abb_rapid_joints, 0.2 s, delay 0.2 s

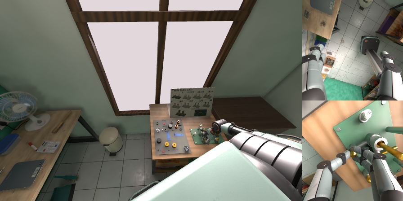R joints -36 60 82 65 -48 40, 240 -578 55, 4 -1 -100, 67 -74 3, 3, tips 0 -13 146, 12 9 146, -12 6 146. L joints 25 81 114 -87 115 -63, 388 452 521, 1 -1 -100, 0 -100 1, 126, tips 0 75 145, 12 -74 147, -12 -74 147. Torso joints 899. Base. Head -26 46. Camera 124 -35 862, 63 -30 -72, -43 -90 0
T_ROB_R: MoveAbsJ [-35.8,59.7,82.5,64.7,-48.2,39.7], vmax, fine, tool0;
T_ROB_R: g_MoveTo 3.1;
T_ROB_R: Set_thumb [0.0,-12.9,145.5];
T_ROB_R: Set_index [11.5,8.6,146.1];
T_ROB_R: Set_middle [-11.5,5.9,146.4];
T_ROB_L: MoveAbsJ [24.6,81.4,114.1,-87.0,114.9,-63.3], vmax, fine, tool0;
T_ROB_L: g_MoveTo 126.1;
T_ROB_L: Set_thumb [0.0,75.1,145.4];
T_ROB_L: Set_index [11.5,-74.1,146.5];
T_ROB_L: Set_middle [-11.5,-74.1,146.5];
Set_torso [898.7];
Set_base [0.0,0.0,0.0];
Set_head [-25.7,45.9];

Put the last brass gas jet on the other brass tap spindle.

T_ROB_R: MoveAbsJ [-34.7,58.7,83.6,60.0,-50.5,92.3], vmax, fine, tool0;
T_ROB_R: g_MoveTo 0.0;
T_ROB_R: Set_thumb [0.0,-1.9,141.5];
T_ROB_R: Set_index [11.5,-3.4,140.1];
T_ROB_R: Set_middle [-11.5,-1.9,143.1];
T_ROB_L: MoveAbsJ [24.7,81.2,114.1,-87.1,115.1,-63.3], vmax, fine, tool0;
Set_base [-0.1,-0.1,0.0];
